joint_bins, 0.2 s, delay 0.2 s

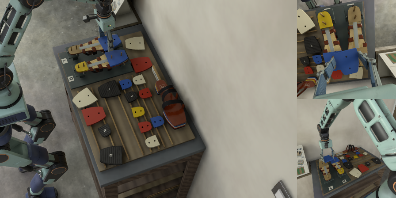R joints -23 34 -8 93 5 53 8, 534 161 149, 0 0 -100, -11 99 0, 84. Torso joints 335. Base. Camera 191 -1049 1612, 24 48 -84, 93 -37 5

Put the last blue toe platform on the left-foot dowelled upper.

124 132 127 123 128 130 137 149 128 128 128 128
